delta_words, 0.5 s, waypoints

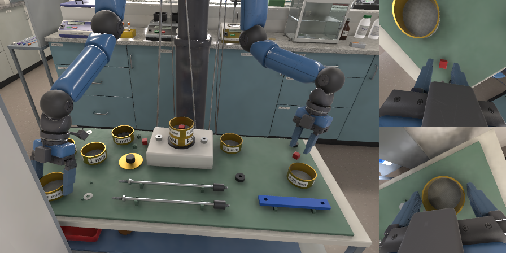R -366 511 464, -13 91 -40, -95 0 31, 94. L 375 486 624, -16 98 -13, -64 0 77, 38. Base. Camera 547, 1 56 83, 100 -2 0

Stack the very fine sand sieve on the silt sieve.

R down 4 near 1 close 53 L right 0
